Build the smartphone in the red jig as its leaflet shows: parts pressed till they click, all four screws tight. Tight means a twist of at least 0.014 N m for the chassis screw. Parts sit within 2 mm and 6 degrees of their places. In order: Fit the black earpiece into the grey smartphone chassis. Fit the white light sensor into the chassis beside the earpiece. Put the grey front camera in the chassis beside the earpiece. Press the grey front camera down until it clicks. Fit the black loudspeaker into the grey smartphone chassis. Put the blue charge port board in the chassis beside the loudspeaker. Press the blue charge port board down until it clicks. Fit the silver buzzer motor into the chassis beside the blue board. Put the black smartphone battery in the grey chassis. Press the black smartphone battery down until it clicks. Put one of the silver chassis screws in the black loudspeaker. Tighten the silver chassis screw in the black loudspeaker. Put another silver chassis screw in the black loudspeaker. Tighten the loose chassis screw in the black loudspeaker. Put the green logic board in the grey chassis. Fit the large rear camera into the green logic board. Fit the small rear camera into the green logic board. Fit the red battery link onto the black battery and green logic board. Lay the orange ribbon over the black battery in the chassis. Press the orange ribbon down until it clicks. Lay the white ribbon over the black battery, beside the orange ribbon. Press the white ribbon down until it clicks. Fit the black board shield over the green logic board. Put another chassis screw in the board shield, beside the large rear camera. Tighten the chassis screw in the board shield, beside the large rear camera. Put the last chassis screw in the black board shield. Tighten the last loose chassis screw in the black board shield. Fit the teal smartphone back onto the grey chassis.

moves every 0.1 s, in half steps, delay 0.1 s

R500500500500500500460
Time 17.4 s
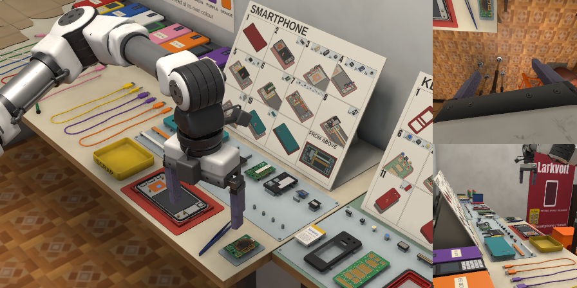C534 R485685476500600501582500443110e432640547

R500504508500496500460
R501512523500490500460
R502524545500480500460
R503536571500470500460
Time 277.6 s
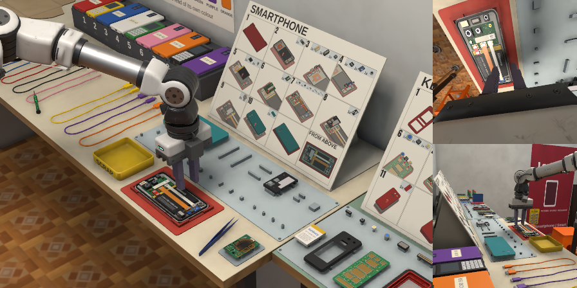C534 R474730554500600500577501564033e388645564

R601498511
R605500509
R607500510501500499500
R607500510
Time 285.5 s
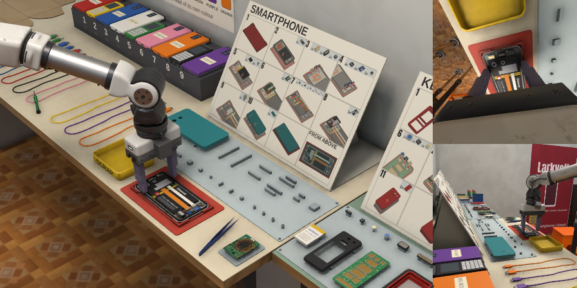C534 R456733561500600500577500564068e371645564

R500490500
hold
hold
hold
R510496495499494499460
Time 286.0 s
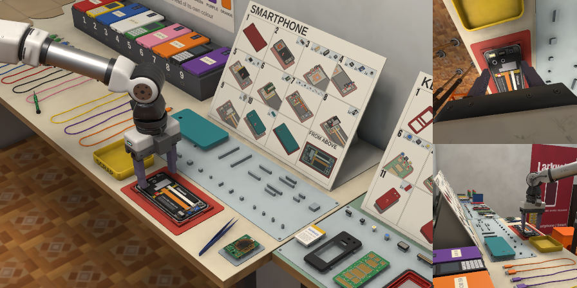C534 R456731561500600500577500564068e370644564

R522490488499484499460
R547490475500468500460
R570494464500452500500
R590500455500440500461
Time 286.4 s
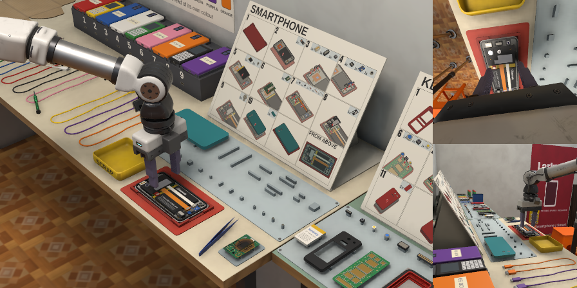C534 R462729558500600500566500575045e374643564

R597500450500434500500
R599500447500434500500
R599498447499432499500
R599498447500432497500
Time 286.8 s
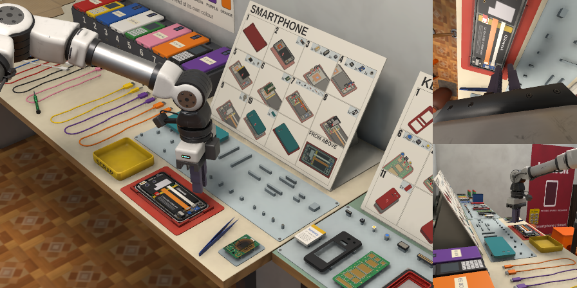C534 R481729548500600500527500596013e394643563

R598498449500432497500
R599498447499432499500e602500465
R598500449499432499500
R593504452500438497500
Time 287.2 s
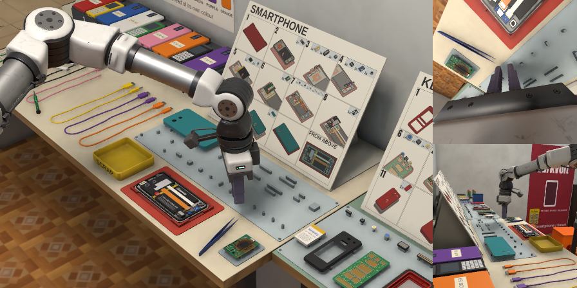C534 R501729538501600499479501598013e414644558

R579512458501446499500
R550522475500466500500
R522528490500484500500
R503520500
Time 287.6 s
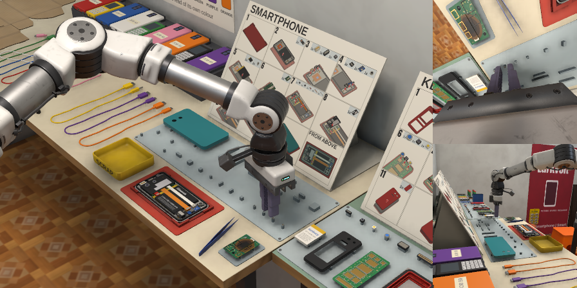C534 R515732531501600500450501587013e430647551

hold
hold
hold
hold
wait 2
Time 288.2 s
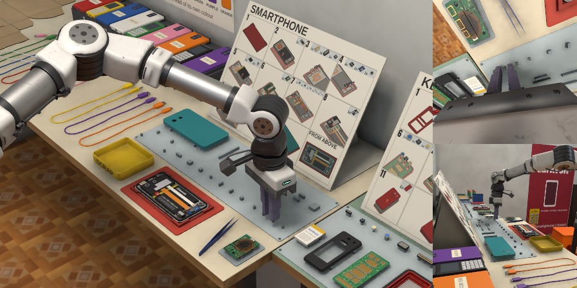C534 R515734531501600500449501586013e430648551

R499506499501500501494
R497512497
hold
R500504500
R500500500
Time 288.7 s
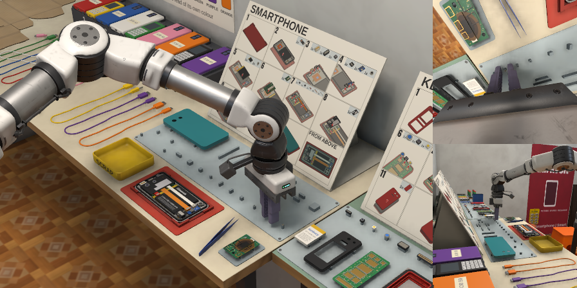C534 R514735530501600500449500586012e431648551

hold
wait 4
R500504500501502501500
R500508500501504501500
R500510500
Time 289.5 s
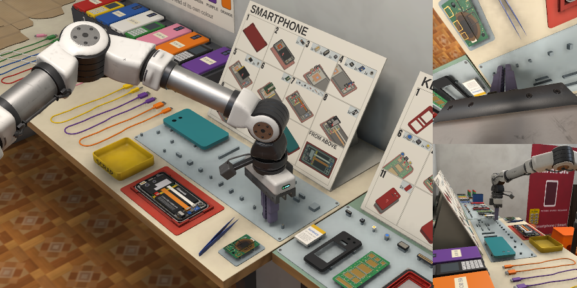C534 R514736530500600501450499587004e431649551

R500514500
hold
hold
hold
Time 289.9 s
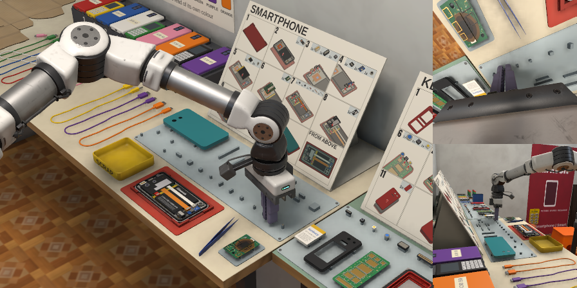C534 R514736530501600501451499587004e431649550

R500504500
R500498500
R500496500
hold
hold
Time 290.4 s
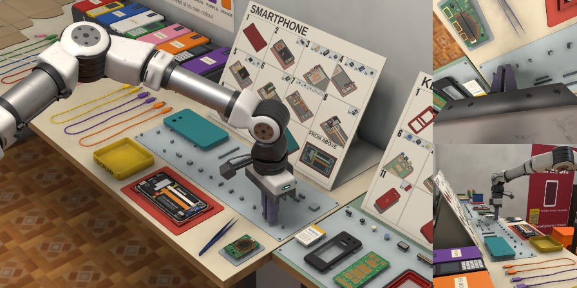C534 R514736530500600501451499587004e431649550

hold
R500500500499506501500
R500500500499512501500
R500504500
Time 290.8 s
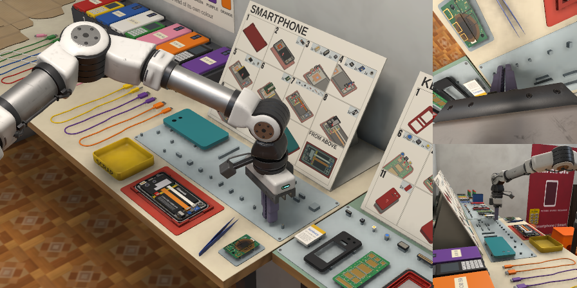C534 R514735530500600501453499588004e431649550

R500510500
R500512500
R500514500
hold
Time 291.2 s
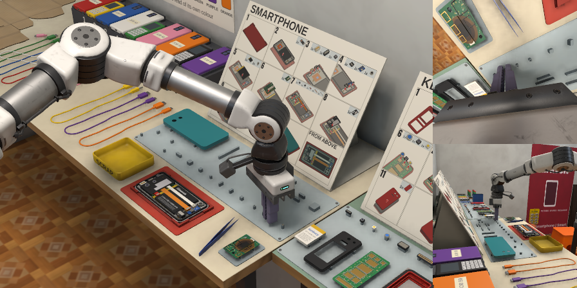C534 R514736530500600501456500590004e431649550

hold
hold
R500514500499500501497
hold
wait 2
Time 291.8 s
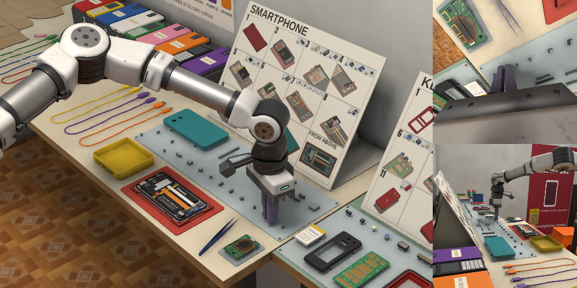C534 R514736530500600500456500590003e431650550

hold
hold
hold
R499514499499500501509
hold
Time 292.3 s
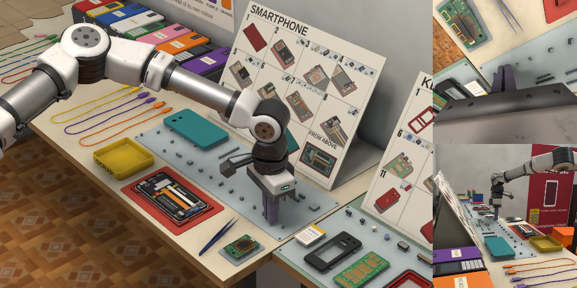C534 R515736530500600500456500590003e431649550

hold
hold
R497514500500500500509
hold
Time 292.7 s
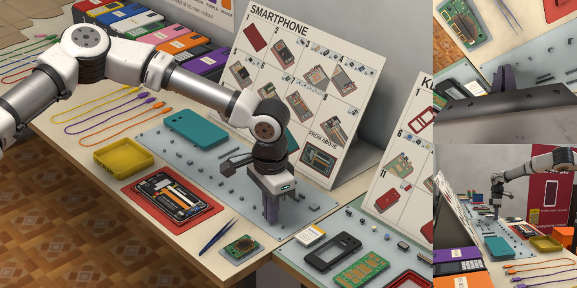C534 R515736530500600500456500590003e431650550

R497514500499500501509
hold
hold
R499510499
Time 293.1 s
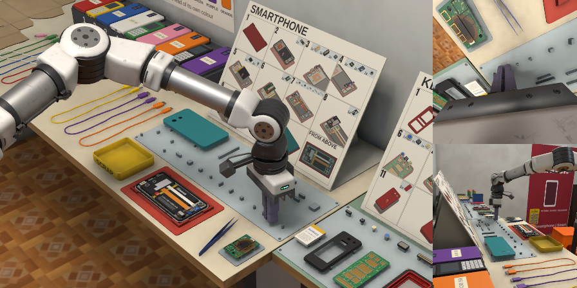C534 R515736530501600500456500590004e431650551

R499506499
R499500499
R497496500
R497492500
R500488500500500500509
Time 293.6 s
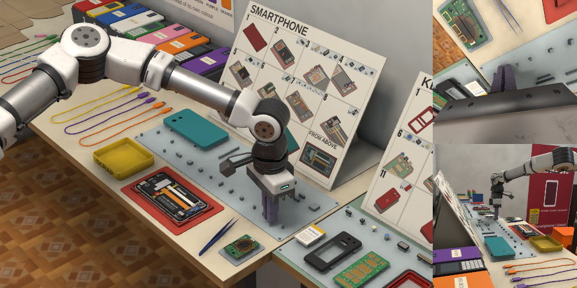C534 R514735530500600500456500590004e431649551

hold
hold
hold
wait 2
R496488502500498500500
